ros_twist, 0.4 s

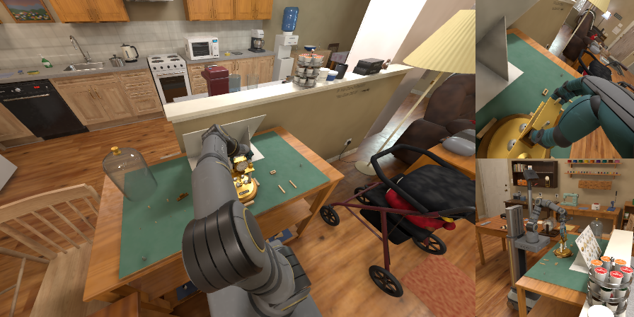R 457 -56 209, 24 0 -97, 5 -100 1, 50, tips 14 8 104, 20 71 105, 5 71 105. Base. Camera 14 129 659, 68 -27 -68, -37 -93 0

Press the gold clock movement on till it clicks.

twist: {linear: {x: 0.002, y: 0.001, z: 0.020}, angular: {x: 0.00, y: 0.00, z: 0.00}}
gripper: {position: 0.029}
thumb: {thumb_x: -0.004, thumb_y: -0.059, thumb_z: 0.018}
index: {index_x: 0.004, index_y: 0.027, index_z: 0.004}
middle: {middle_x: 0.001, middle_y: 0.029, middle_z: 0.007}
cmd_vel: {linear: {x: 0.000, y: 0.000}, angular: {z: 0.000}}
